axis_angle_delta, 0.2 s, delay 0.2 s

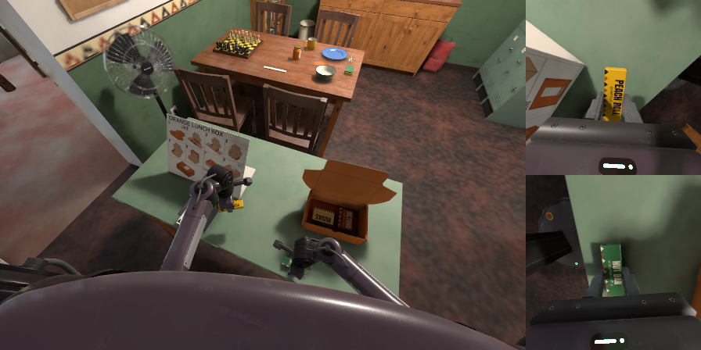R 283 -99 19, -1 -1 -100, 97 -26 0, 31. L 453 189 123, 1 0 -100, -95 -31 -1, 33. Base. Camera 126 9 849, 56 7 -83, 13 -99 0

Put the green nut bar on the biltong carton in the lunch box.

right position: -2.6 -3.2 7.1; rotation: 0.23 -0.96 -0.19 0.1; gripper: 2.3
left position: -8.3 3.8 0.4; gripper: 2.5
base: 0.0 0.0 0.0
